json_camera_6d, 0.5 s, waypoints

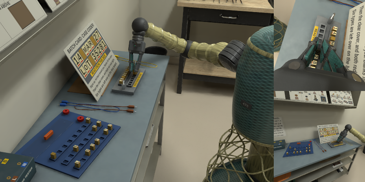R -15 -119 1835, -14 99 1, -97 -14 22, 15. Base. Camera 939, 1 -85 -52
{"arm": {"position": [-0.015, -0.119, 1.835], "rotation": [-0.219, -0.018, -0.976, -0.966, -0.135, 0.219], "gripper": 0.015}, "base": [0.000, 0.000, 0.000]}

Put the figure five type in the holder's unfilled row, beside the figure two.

{"arm": {"position": [-0.015, -0.110, 1.838], "rotation": [-0.219, -0.018, -0.976, -0.966, -0.135, 0.219], "gripper": 0.008}, "base": [0.000, 0.000, 0.001]}
